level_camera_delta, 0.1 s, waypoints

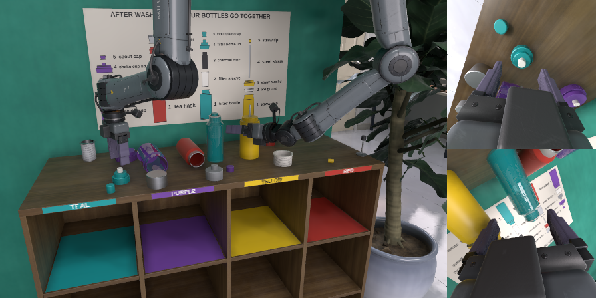R 53 320 1163, -76 13 63, -64 -30 -71, 94. L -342 369 1021, 1 100 0, -65 0 76, 71. Base. Camera 1354, 0 32 95, 100 0 0

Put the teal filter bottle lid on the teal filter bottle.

R467519518525494479500 L500500500501499501500 B500500500
